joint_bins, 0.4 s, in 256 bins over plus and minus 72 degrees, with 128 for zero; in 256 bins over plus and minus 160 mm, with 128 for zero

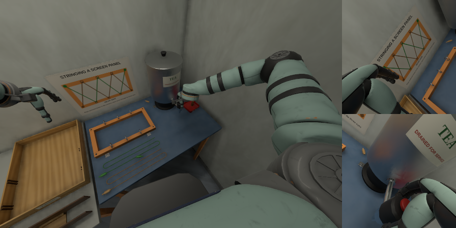R joints 86 59 -106 102 -152 58 -101, 533 -229 157, -1 -1 -100, 99 -12 -1, 50, tips 12 8 104, 20 70 105, 6 71 105. L joints 57 83 -40 121 95 -90 80, 468 291 357, 0 0 -100, -100 0 0, 81, tips 13 10 103, 18 -89 104, 3 -90 105. Torso joints 325. Head -17 49. Camera 93 -23 668, 59 -20 -79, -30 -95 2

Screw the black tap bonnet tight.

142 130 103 116 185 60 66 159 128 128 128 128 128 128 128 128 128 128 128 128 128 128 128 128 255 128 128 128 128 128 128 128 128 128 128 128 128
